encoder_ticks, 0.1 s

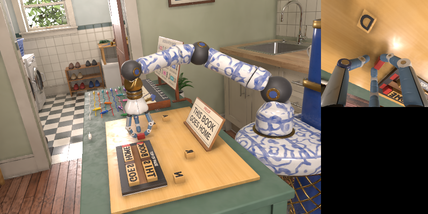R joints 45 63 78 77 -63 88 -66, 579 -78 37, 0 -6 -100, -7 100 -6, 31, tips 0 -22 147, 22 12 147, -22 11 147. Torso joints 414. Base. Camera 645 862 480, -16 -92 -35, -97 21 -11
2558,2764,2932,2924,1328,3046,1298,31,0,-22,147,22,12,147,-22,11,147,414,0,0,2048

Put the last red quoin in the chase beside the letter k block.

2558,2764,2932,2925,1328,3045,1298,14,0,-18,145,13,8,144,-14,8,144,414,0,0,2048
